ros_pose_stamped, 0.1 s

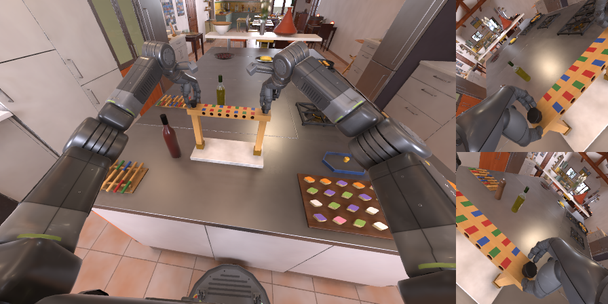R 656 -111 293, 0 -1 -100, 100 8 0, 41, tips 15 20 124, 24 76 125, 6 75 125, -10 40 66, -22 39 59. L 682 198 291, -1 0 -100, -95 32 1, 40, tips 16 -20 124, 24 -74 126, 6 -75 126, -10 -40 66, -22 -39 59. Base. Head 4 45. Camera 76 7 605, 70 4 -71, 6 -100 0
right_pose: {position: {x: 0.6558, y: -0.1111, z: 0.2925}, orientation: {x: 0.678, y: 0.735, z: -0.004, w: 0.001}}
right_gripper: {position: 0.0408}
right_thumb: {thumb_x: 0.0151, thumb_y: 0.0197, thumb_z: 0.1240}
right_index: {index_x: 0.0237, index_y: 0.0758, index_z: 0.1251}
right_middle: {middle_x: 0.0059, middle_y: 0.0753, middle_z: 0.1251}
right_ring: {ring_x: -0.0103, ring_y: 0.0399, ring_z: 0.0656}
right_little: {little_x: -0.0216, little_y: 0.0393, little_z: 0.0594}
left_pose: {position: {x: 0.6816, y: 0.1976, z: 0.2906}, orientation: {x: 0.583, y: -0.812, z: -0.002, w: 0.002}}
left_gripper: {position: 0.0397}
left_thumb: {thumb_x: 0.0155, thumb_y: -0.0196, thumb_z: 0.1241}
left_index: {index_x: 0.0237, index_y: -0.0739, index_z: 0.1255}
left_middle: {middle_x: 0.0063, middle_y: -0.0746, middle_z: 0.1256}
left_ring: {ring_x: -0.0096, ring_y: -0.0400, ring_z: 0.0658}
left_little: {little_x: -0.0217, little_y: -0.0395, little_z: 0.0592}
base: {forward: 0.0000, left: 0.0000, turn_left: 0.000}
head: {pan: 0.063, tilt: 0.786}

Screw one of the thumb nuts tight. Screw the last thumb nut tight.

right_pose: {position: {x: 0.6563, y: -0.1133, z: 0.2935}, orientation: {x: 0.548, y: 0.836, z: 0.002, w: 0.003}}
right_gripper: {position: 0.0324}
right_thumb: {thumb_x: 0.0151, thumb_y: 0.0244, thumb_z: 0.1244}
right_index: {index_x: 0.0236, index_y: 0.0699, index_z: 0.1255}
right_middle: {middle_x: 0.0059, middle_y: 0.0690, middle_z: 0.1256}
right_ring: {ring_x: -0.0103, ring_y: 0.0400, ring_z: 0.0664}
right_little: {little_x: -0.0206, little_y: 0.0393, little_z: 0.0594}
left_pose: {position: {x: 0.6815, y: 0.1962, z: 0.2909}, orientation: {x: 0.583, y: -0.812, z: -0.002, w: 0.002}}
left_gripper: {position: 0.0402}
left_thumb: {thumb_x: 0.0154, thumb_y: -0.0194, thumb_z: 0.1241}
left_index: {index_x: 0.0236, index_y: -0.0747, index_z: 0.1255}
left_middle: {middle_x: 0.0063, middle_y: -0.0745, middle_z: 0.1256}
left_ring: {ring_x: -0.0096, ring_y: -0.0400, ring_z: 0.0659}
left_little: {little_x: -0.0216, little_y: -0.0395, little_z: 0.0593}
head: {pan: 0.060, tilt: 0.786}
